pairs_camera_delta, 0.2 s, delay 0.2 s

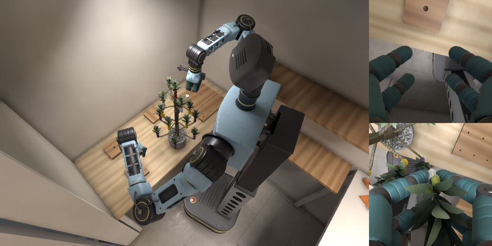R 47 -178 1056, -2 54 84, 42 -76 50, 4, tips 18 -8 130, 19 13 129, -19 8 128, -19 -3 127. L -241 178 1030, -1 56 83, 50 -72 49, 39, tips 19 28 131, 19 -28 131, -19 -28 131, -19 28 131. Base. Camera 1201, 1 -56 -83

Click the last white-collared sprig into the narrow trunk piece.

R: position x=-15 y=+19 z=-92 rotation rx=-1.0 ry=-1.9 rz=-3.7 grip=-4 thumb thumb_x=+0 thumb_y=+14 thumb_z=-6 index index_x=+0 index_y=-20 index_z=-10 middle middle_x=+0 middle_y=-15 middle_z=-7 ring ring_x=+0 ring_y=+14 ring_z=-8 | L: position x=+0 y=+0 z=+0 grip=+1 thumb thumb_x=+0 thumb_y=+0 thumb_z=+0 index index_x=+0 index_y=+0 index_z=+1 middle middle_x=+0 middle_y=+0 middle_z=+1 ring ring_x=+0 ring_y=+0 ring_z=+0 | base forward=+0 left=+0 turn_left=+0.0
